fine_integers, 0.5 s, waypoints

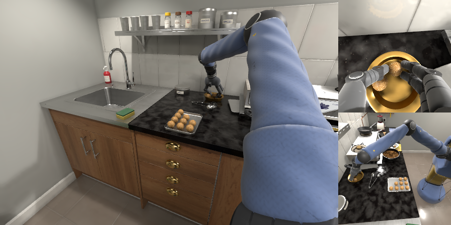R 691 -1077 35, 6 -47 -88, -97 -22 5, 28, tips 0 -25 176, 15 25 178, -15 25 178. Base. Head -43 26. Camera 122 -71 421, 66 -61 -44, -68 -73 0
69090,-107735,3529,21636,-17005,4999,2761,0,-2544,17608,1517,2462,17780,-1517,2472,17759,0,0,0,-7512,4486

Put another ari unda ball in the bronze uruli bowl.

69026,-107695,3574,21631,-16991,5001,3285,0,-2851,17653,1517,2774,17784,-1517,2784,17765,2,0,-3,-7494,4512
